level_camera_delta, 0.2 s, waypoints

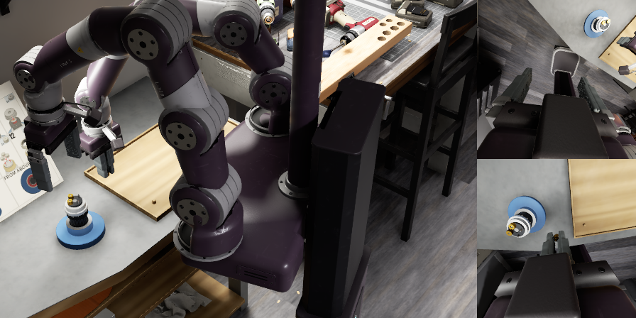R -335 1153 1342, 1 100 0, 65 -1 76, 10. L -355 910 1067, 0 100 0, 36 0 93, 94. Base. Camera 1309, -1 64 77, 100 1 0

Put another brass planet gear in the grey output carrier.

R462490471499500500490 L500500500500500500500 B500500500
